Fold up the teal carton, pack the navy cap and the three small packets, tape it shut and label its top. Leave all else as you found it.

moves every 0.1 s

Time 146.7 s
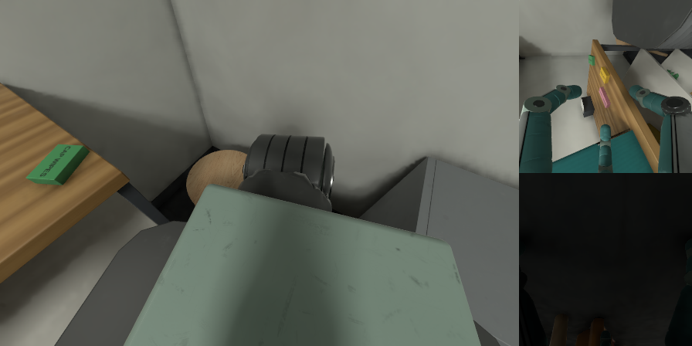C555 R516760336488598514402491480142t500391627i595555629m404555628e530633316 L410536200502542591549578462079t500548647i541477646m459476647e442545095 E425554

R485500501
R484500505
R484500509
R485499510
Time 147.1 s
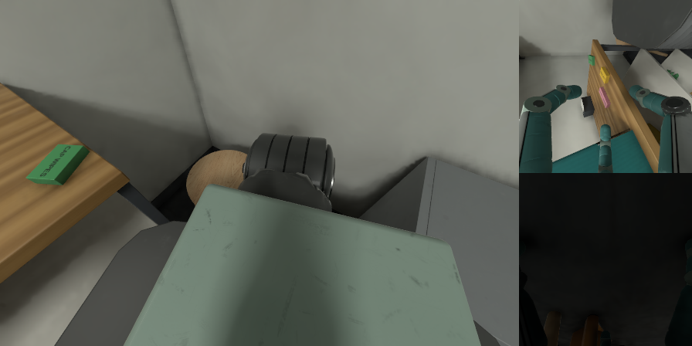C555 R511760338488598514402491480142t500391627i595555629m404555628e527633317 L410536200502542591549578462079t500548647i541477646m459476647e442545095 E425554

R485499511
R487499511500501500500
R488499511500503500500
R491499512500505500500
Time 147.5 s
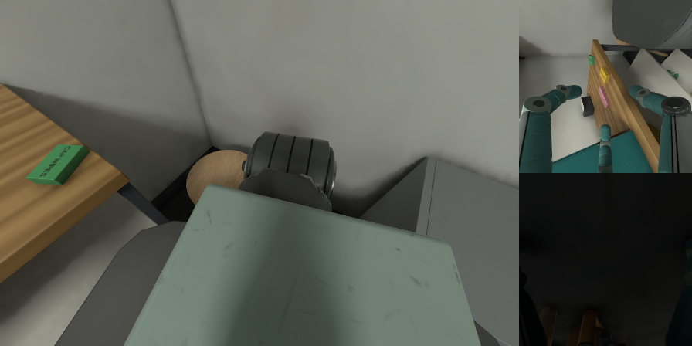C555 R507760341489598514402491481142t500391627i595555629m404555628e521633319 L410536200502542591549578462079t500548647i541477646m459476647e442545095 E425554

R494499511500507500500
R496499511500509500500
R498499509500510500500
R500499507500509500500
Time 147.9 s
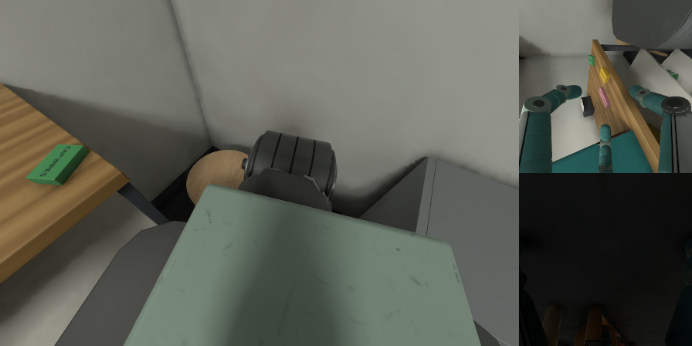C555 R506760345490598515401491491142t500391627i595555629m404555628e516634320 L410536200502542591549578462079t500548647i541477646m459476647e442545095 E425554

R500499505501507500500
hold
R501499501500502500500
hold
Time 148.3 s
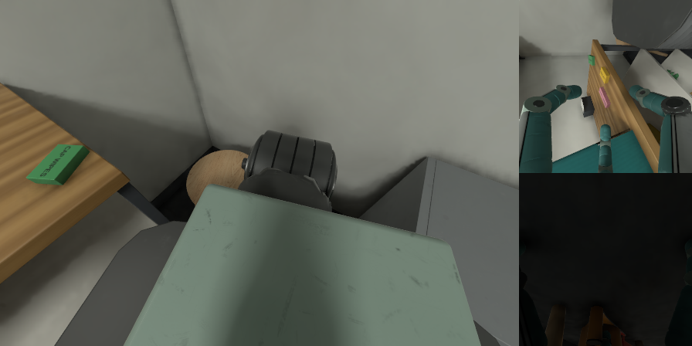C555 R506760346491598516400492495142t500391627i595555629m405556628e515634319 L410536200502542591549578462079t500548647i541477646m459476647e442545095 E425554

R501499500m500499500
hold
Rm499499500
R501500500
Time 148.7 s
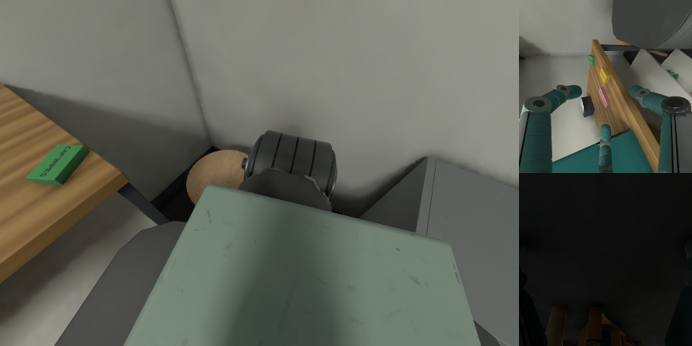C555 R506760346491598516400491495142t500391627i595555629m405555629e515634319 L410536200502542591549578462079t500548647i541477646m459476647e442545095 E425554

R504501500
R503501503e489504491
R502499505e490503492
R502498504e495501496
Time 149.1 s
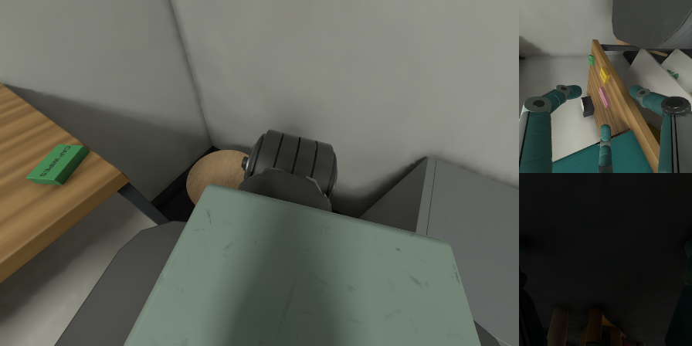C555 R507760346491598516400492495142t500391627i595555629m404555629e513635317 L410536200502542591549578462079t500548647i541477646m459476647e442545095 E425554

R504498501e502499500
R506499499e507499503
R507499498e509499504
R507499497e510499503
